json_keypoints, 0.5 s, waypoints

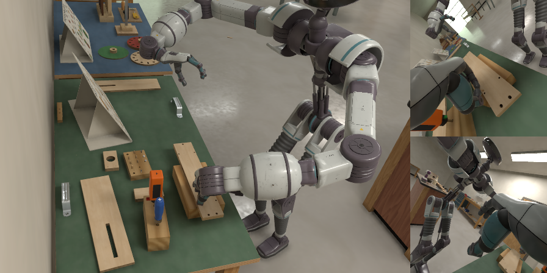R 454 -328 1035, -39 51 -77, -44 63 64, 96, tips 21 0 153, 29 117 155, 6 117 154. L 740 237 899, 10 -14 -99, 46 89 -8, 0, tips 25 -47 133, 28 -68 135, 9 -56 79. Base. Camera 1322 1001 1888, -48 -64 -60, -85 51 13
{"right": {"points": [501.2, -389.1, 1127.4, 479.8, -365.3, 998.0, 429.0, -291.5, 1072.2], "thumb": [21.3, -0.2, 153.0], "index": [29.5, 116.6, 154.8], "middle": [6.0, 116.7, 154.1]}, "left": {"points": [728.6, 254.1, 1017.3, 744.7, 246.2, 898.2, 735.6, 228.5, 899.8], "thumb": [24.5, -47.4, 132.8], "index": [27.6, -67.6, 135.4], "middle": [8.5, -56.3, 78.6]}, "base": [0.0, 0.0, 0.000]}

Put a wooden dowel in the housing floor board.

{"right": {"points": [501.1, -389.4, 1127.8, 479.8, -365.7, 998.2, 428.8, -291.7, 1072.8], "thumb": [21.5, -0.6, 153.1], "index": [29.4, 116.9, 154.7]}, "left": {"points": [728.9, 253.7, 1009.3, 745.1, 246.3, 890.2, 736.0, 228.6, 891.8], "thumb": [24.5, -49.4, 131.8], "index": [28.6, -64.6, 133.3], "middle": [8.5, -55.3, 80.6]}, "base": [-0.1, 0.0, 0.000]}
